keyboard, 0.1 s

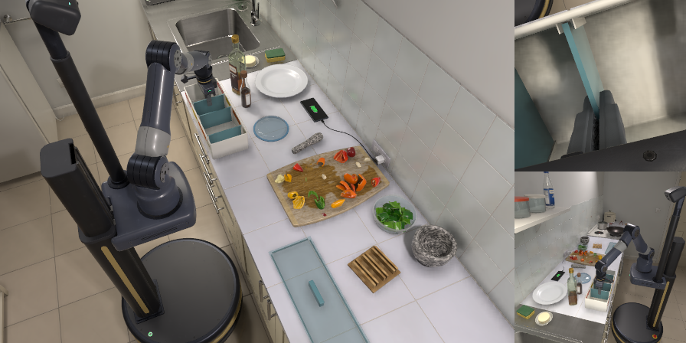R -258 1162 1368, 1 100 1, -38 0 92, 3. Base. Camera 1226, -3 77 64, 100 4 0

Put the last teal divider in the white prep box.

> f1 x3
